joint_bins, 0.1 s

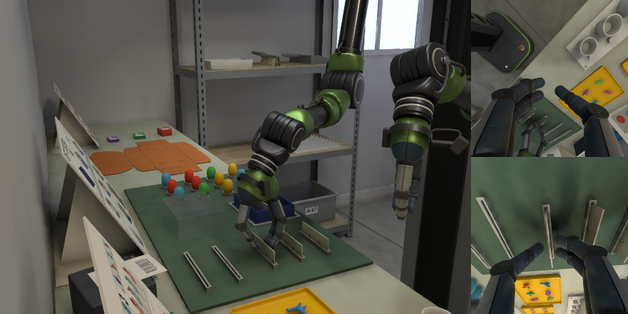R joints -32 11 77 -16 -49 -137, 531 66 847, 0 21 -98, -100 0 0, 16, tips 0 -17 145, 12 16 146, -12 16 146. L joints 6 -19 131 -21 -78 -148, 378 291 981, 0 0 -100, 77 64 0, 16, tips 0 17 146, 12 -16 146, -12 -16 146. Torso joints 736. Base. Camera 905 803 1266, -38 -88 -27, -92 40 -2

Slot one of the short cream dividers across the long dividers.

128 128 128 128 128 128 30 128 130 128 128 126 128 128 126 128 128 128 128 128 128 128 31 128 128 128 128 128 128 128 128 128 128 128 128 128
